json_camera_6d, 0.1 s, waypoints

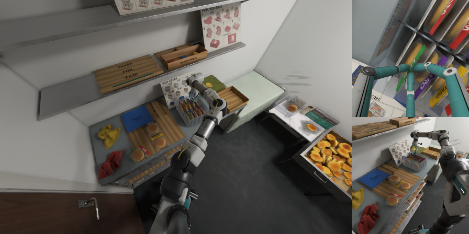R 177 -172 1214, -2 50 86, -90 37 -24, 5, tips 0 -8 200, 7 5 200, -8 5 200. Base. Head -68 56. Camera 1053, 0 -55 -84
{"arm": {"position": [0.177, -0.172, 1.214], "rotation": [0.443, 0.780, -0.441, -0.896, 0.374, -0.240], "gripper": 0.005, "thumb": [0.000, -0.008, 0.200], "index": [0.007, 0.005, 0.200], "middle": [-0.008, 0.005, 0.200]}, "base": [0.000, 0.000, 0.000], "head": [-1.190, 0.982]}

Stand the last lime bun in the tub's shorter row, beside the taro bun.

{"arm": {"position": [0.177, -0.173, 1.214], "rotation": [0.444, 0.779, -0.443, -0.896, 0.374, -0.241], "gripper": 0.019, "thumb": [0.000, -0.016, 0.200], "index": [0.014, 0.008, 0.200], "middle": [-0.014, 0.008, 0.200]}, "base": [0.000, 0.000, 0.000], "head": [-1.188, 0.982]}
